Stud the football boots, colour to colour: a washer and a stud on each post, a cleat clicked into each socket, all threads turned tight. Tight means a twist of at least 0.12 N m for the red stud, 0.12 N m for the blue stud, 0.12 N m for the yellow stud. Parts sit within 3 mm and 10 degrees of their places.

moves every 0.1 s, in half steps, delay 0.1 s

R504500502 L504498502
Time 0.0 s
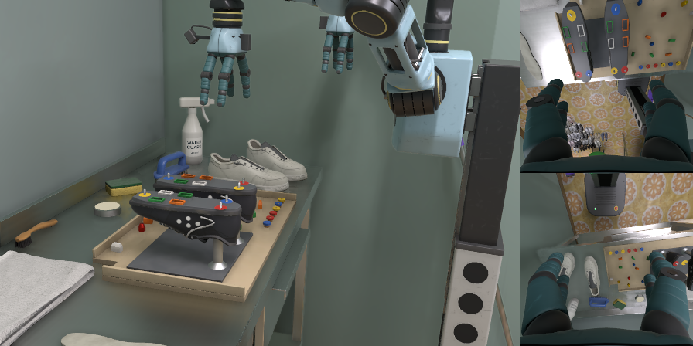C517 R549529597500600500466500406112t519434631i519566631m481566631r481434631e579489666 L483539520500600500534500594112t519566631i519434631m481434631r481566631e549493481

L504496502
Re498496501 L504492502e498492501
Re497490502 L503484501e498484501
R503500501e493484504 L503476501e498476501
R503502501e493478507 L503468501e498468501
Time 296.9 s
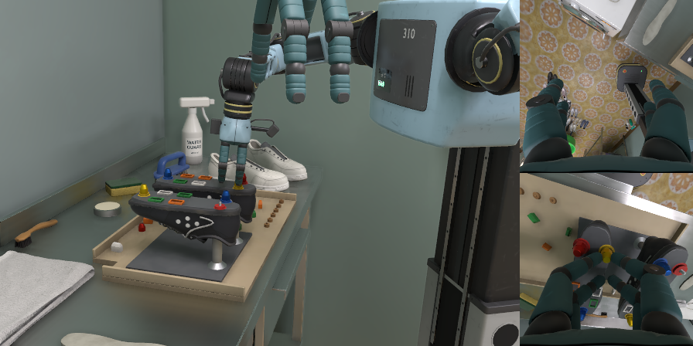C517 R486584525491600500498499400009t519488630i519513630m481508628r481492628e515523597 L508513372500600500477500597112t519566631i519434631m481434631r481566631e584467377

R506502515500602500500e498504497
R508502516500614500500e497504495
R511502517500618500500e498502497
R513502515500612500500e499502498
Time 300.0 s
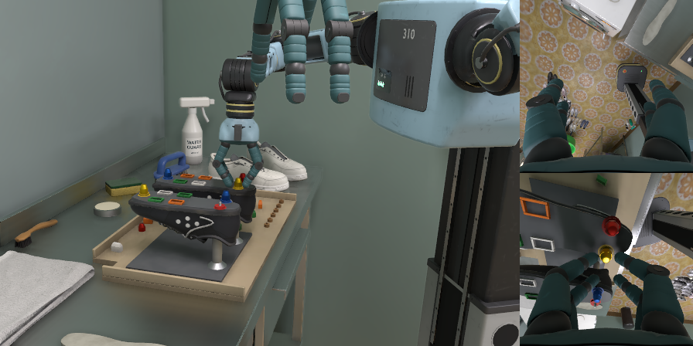C517 R491584520501600491599500516021t518481631i519519631m481518631r481481631e515521597 L508513372500600500477500597112t519566631i519434631m481434631r481566631e584467377

R518506509500378500500e496496498
R513504508500412500500e496494498
hold
R504500502500482500500
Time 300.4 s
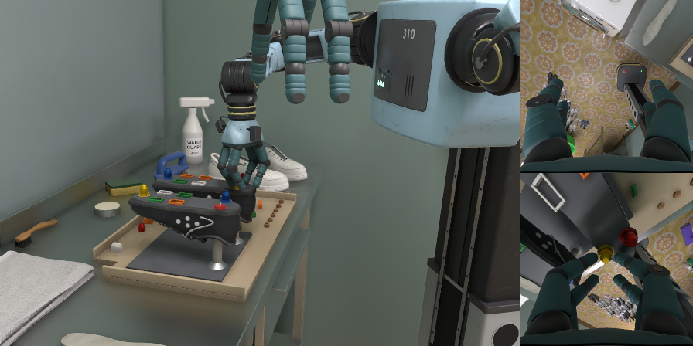C517 R493585521506600494571500571021t518481631i519519631m481518631r481481631e514521597 L508513372500600500477500597112t519566631i519434631m481434631r481566631e584467377

hold
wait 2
R501500502
R499500503498498501500
hold
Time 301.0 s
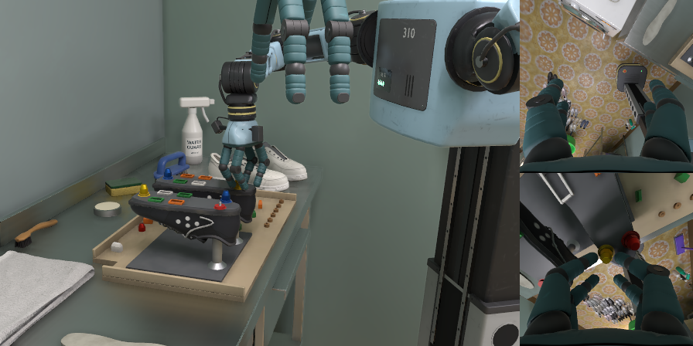C517 R493585521506600494568500574021t518481631i519519631m481518631r481481631e514521597 L508513372500600500477500597112t519566631i519434631m481434631r481566631e584467377

hold
R501500502500500500500
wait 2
Rt500505500i500496501m500495500r500505500
hold
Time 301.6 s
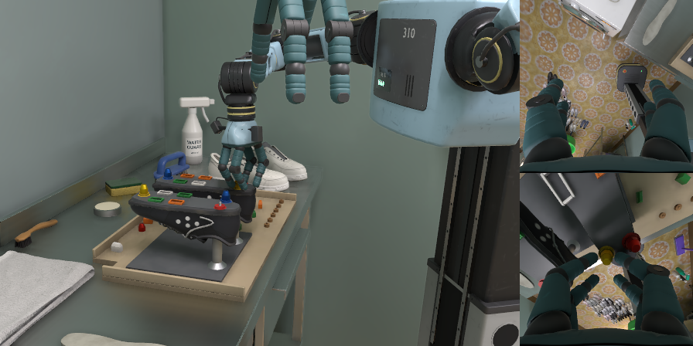C517 R493586522506600494567500574021t518482631i519518631m481518631r481482631e514521597 L508513372500600500477500597112t519566631i519434631m481434631r481566631e584467377

Rt500505500i500496500m500495500
Rt500501500i500499500m500495500r500505500
Rt500507497i500489496m500491497r500509497
Rt500519491i500471485m500475486r500526486
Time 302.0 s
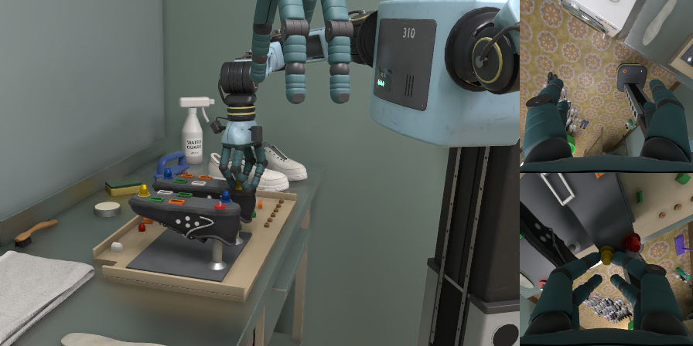C517 R493586522506600494567500574015t518485632i519516632m481512631r481488631e514521597 L508513372500600500477500597112t519566631i519434631m481434631r481566631e584467377

Rt500528483i500459471m500464473r500536473
R503498501t500527484i500460472m500470477r500530477
Rt500526485i500461474m500471479r500528479
R506498498500504500500i500461473m500471478r500529478
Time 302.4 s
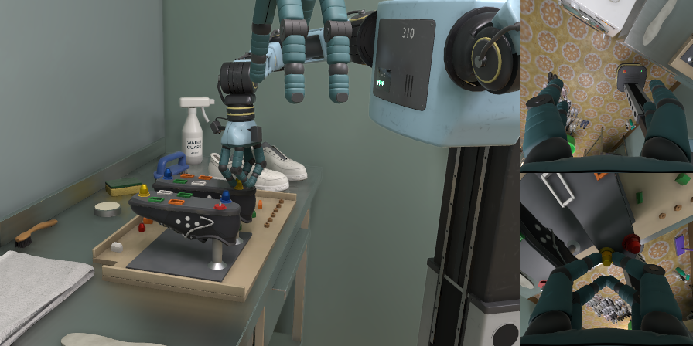C517 R493586522506600494567500574010t518488630i519514631m481505628r481495627e514521597 L508513373500600500477500597112t519566631i519434631m481434631r481566631e584467377

R502498496500526500500t500526485
R498498494500552500500
R496498493500570500500
R496498493500578500500
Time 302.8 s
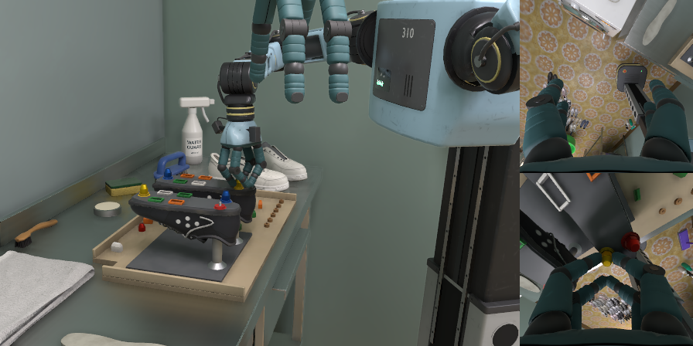C517 R492586521506600493579500562010t518488630i519514631m481505628r481495627e514521597 L508513373500600500477500597112t519566631i519434631m481434631r481566631e584467377

R493498493500580500500
R493498493500582500500
R491498497500582500500
R490498500500582500500
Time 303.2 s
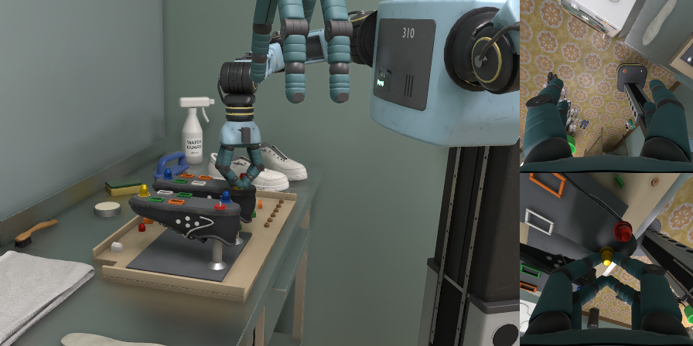C517 R491586520502600491598500520010t518488630i519514631m481505628r481495627e515522597 L508513373500600500477500597112t519566631i519434631m481434631r481566631e584467377

R491498501500582500500
R491498501501576502500
R494498502501554502500
R497498499500530500500
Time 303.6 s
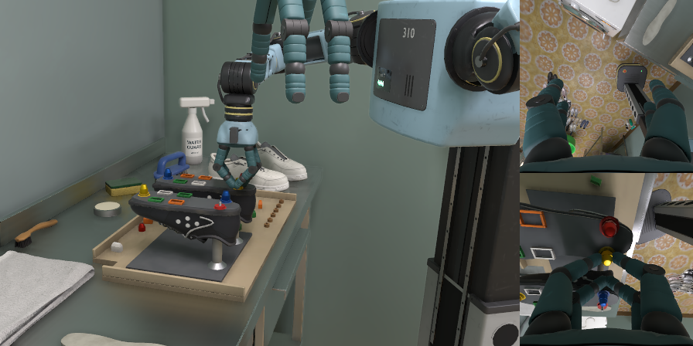C517 R489586521498600492597500476010t517488630i519514631m481505628r481495627e515522597 L508513373500600500477500597112t519566631i519434631m481434631r481566631e584467377

hold
hold
hold
hold
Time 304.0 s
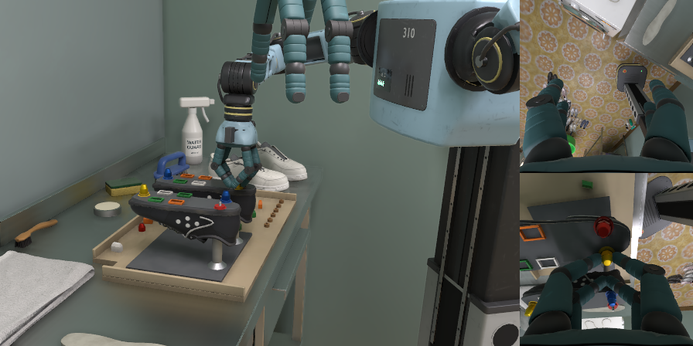C517 R488586521498600492595499468010t517488630i519514631m481505628r481495627e515523597 L508513373500600500477500597112t519566631i519434631m481434631r481566631e584467377

R500498500499512503500
R500498500499522503500i499460472e497492499
R500498500501520502500
R500498500500512500500
hold
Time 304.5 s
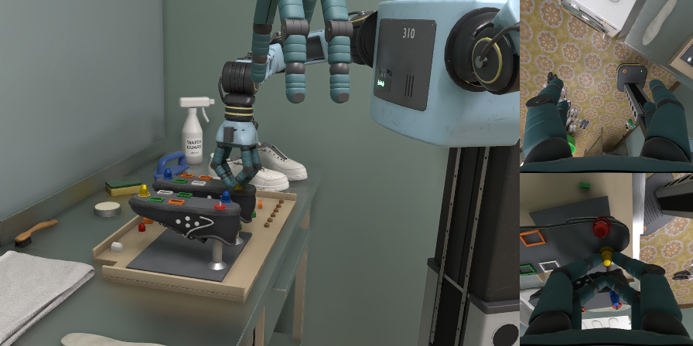C517 R488586521496600492591500459010t517488630i519514631m481505628r481495627e515522597 L508513373500600500477500597112t519566631i519434631m481434631r481566631e584467377

hold
hold
Rt501514494i499477489m500484491r500516491
Rt501500500i500501500m500501500r500501500
Rt500498500i500502500m500502500r500498500
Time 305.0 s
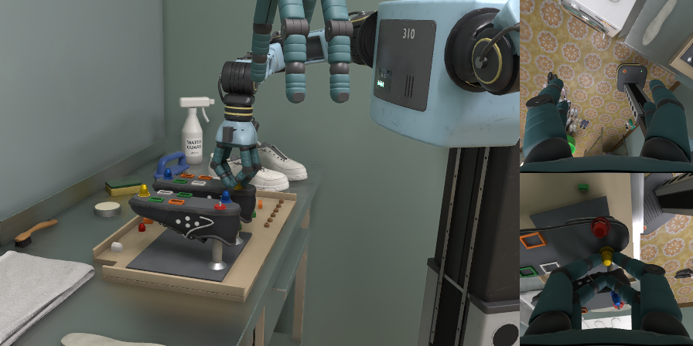C517 R488586521497600492591500458011t517487630i519514631m481505628r481495628e515521597 L508513373500600500477500597112t519566631i519434631m481434631r481566631e584467377

R503498498500492500500t500496500i500504500m500504500r500496500
R509498499500456500500
R516498499500412500500
R520500501500382500500t501499500m500506501r500494501
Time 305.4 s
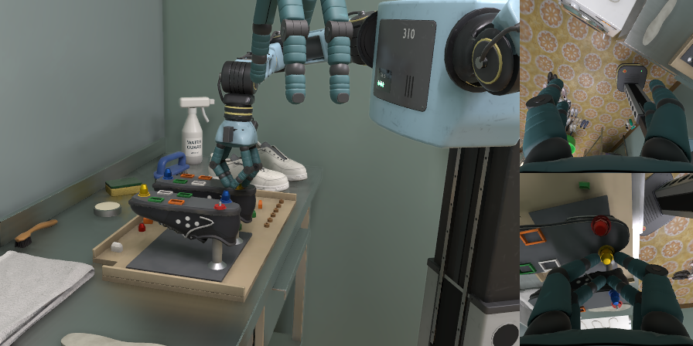C517 R488586520498600492596500471019t517483630i519518631m481509628r481491628e515521597 L508514372500600500477500597112t519566631i519434631m481434631r481566631e584467377

R521500503500368500500t501499500m500507502r500493502
R521500505500362500500m500507502r500493502
R520498508500368500500t501499501m500505502r500494502
R514498507500406500500
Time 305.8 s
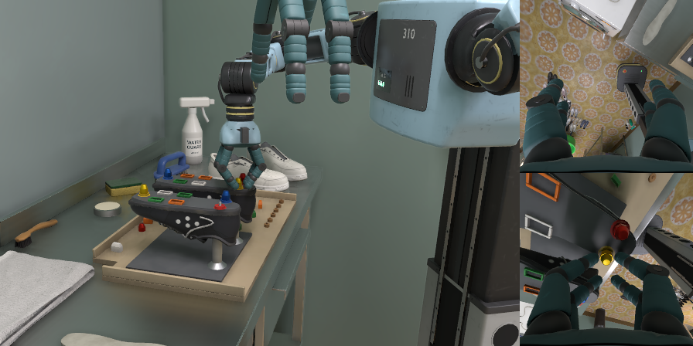C517 R492586521504600492590500544020t518482630i519519631m481516630r481484630e514521597 L508513373500600500477500597112t519566631i519434631m481434631r481566631e584467377

R509498503498448501500m500502501
Rt500499500
Rm500501500
R502500503m500501500
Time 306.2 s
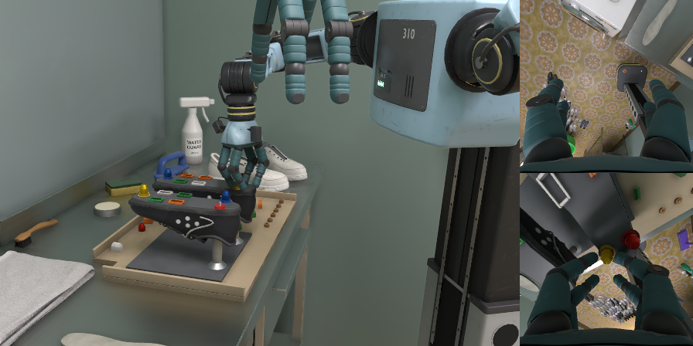C517 R493586521506600493571500570021t519481631i519519631m481518631r481482631e514521597 L508513372500600500477500597112t519566631i519434631m481434631r481566631e584467377

hold
hold
R500500500500506500500t500505500i500495500m500495500r500504500
R500498500500510500500
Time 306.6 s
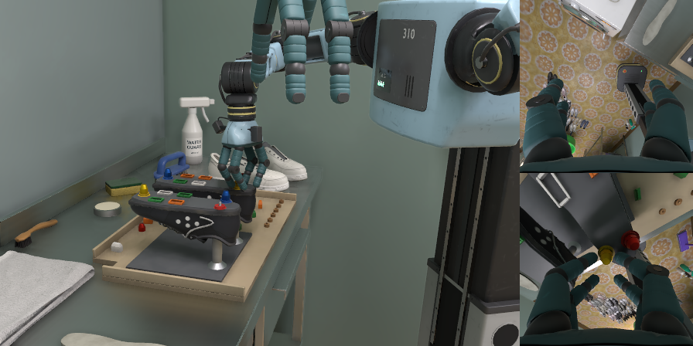C517 R493586521506600493571500570021t518481631i519519631m481519631r481482631e515521597 L508513372500600500477500597112t519566631i519434631m481434631r481566631e584467377

Rt500505500i500495500r500504500
R501498502500506500500t500505500i500499500m500495500r500504500
R501500502t500500499i500500499r500504500
R501500502t500512495i500481492m500483493r500516493
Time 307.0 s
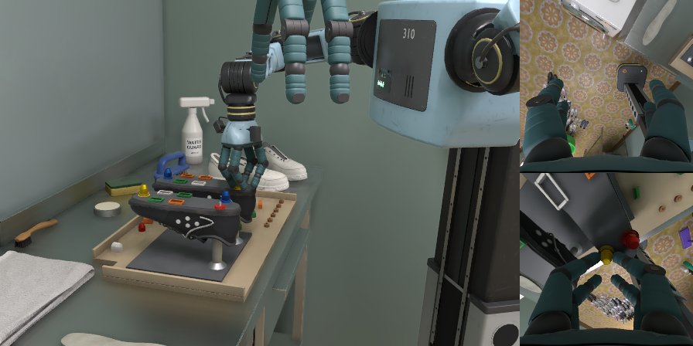C517 R493585521506600493574500567014t518486632i519516632m481513631r481487631e514521597 L508513372500600500477500597112t519566631i519434631m481434631r481566631e584467377

Rt500523487i500465479m500470480r500530481
Rt500528483i500459471m500465473r500535473
Rt500527484i500461472m500471477r500529477
R501498502500504500500i500460472r500530478
R500498500501524502500t500527484i500459470m500470476r500530476
